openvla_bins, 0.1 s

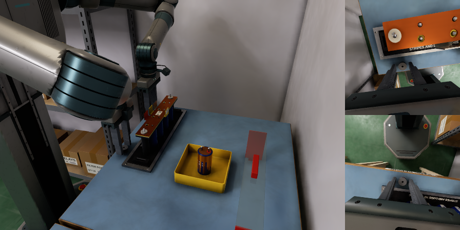R -173 111 866, 3 86 51, 33 -49 80, 46. L -91 -18 1073, 3 86 52, -34 50 -80, 46. Base. Camera 557, -3 -86 -52

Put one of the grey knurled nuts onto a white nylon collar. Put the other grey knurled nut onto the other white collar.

128 129 128 128 128 128 91 128 128 128 128 128 128 91 128 128 128
